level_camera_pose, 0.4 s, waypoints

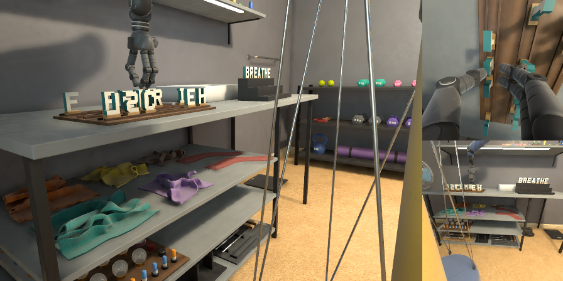R -262 0 1058, -9 99 8, 80 12 -59, 24, tips 0 -24 176, 15 22 178, -15 22 178. Base. Camera 906, 0 21 98, 100 2 0
R434500514491599508580512441024t500500500i500500500m500500500 B500500500

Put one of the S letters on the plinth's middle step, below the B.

R434500514491599508580512441028t500488500i500493501m500492500
